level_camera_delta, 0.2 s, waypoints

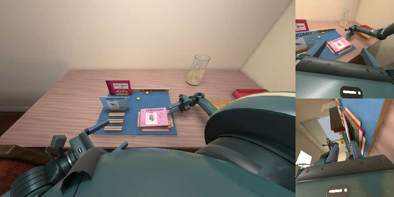R 140 493 372, -93 14 -34, 14 99 1, 38. L -122 349 156, 68 20 70, 72 -1 -70, 110. Base. Head -27 46. Camera 1332, 0 72 69, 100 0 0

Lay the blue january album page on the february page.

R501466508524498502494 L501500501499499499500 B500500500 E501500
